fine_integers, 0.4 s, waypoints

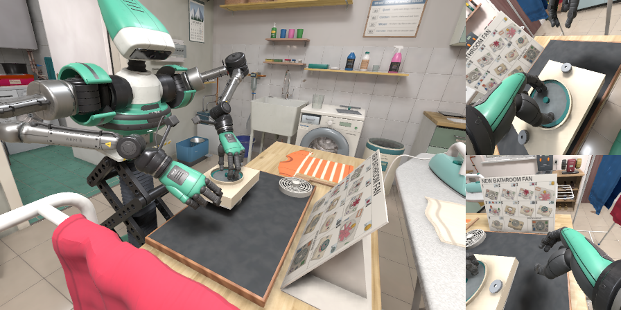R 524 -208 175, 11 63 -77, 99 -17 0, 35, tips 14 21 125, 24 72 125, 6 72 125, -10 41 66, -22 39 59. L 454 3 135, -3 -4 -100, -87 49 1, 55, tips 15 -12 124, 24 -81 126, 7 -84 126, -10 -40 66, -22 -39 60. Base. Camera 813 -636 498, -43 82 -38, 87 48 5
52443,-20823,17495,-19905,-16710,-7183,3535,1442,2128,12467,2385,7156,12502,589,7170,12493,-982,4060,6604,-2155,3940,5926,45421,265,13474,15583,-26749,315,5548,1467,-1221,12434,2397,-8107,12562,696,-8432,12577,-1013,-4008,6581,-2153,-3892,5970,0,0,0

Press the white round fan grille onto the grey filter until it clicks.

52463,-20826,17522,-19905,-16710,-7183,3566,1457,2136,12469,2379,7119,12521,587,7166,12492,-988,4069,6530,-2085,3942,5869,47793,2839,16400,16025,-26494,320,5445,1475,-1232,12437,2395,-8128,12563,596,-8132,12577,-1018,-3996,6577,-2123,-3897,5979,3,-2,-2
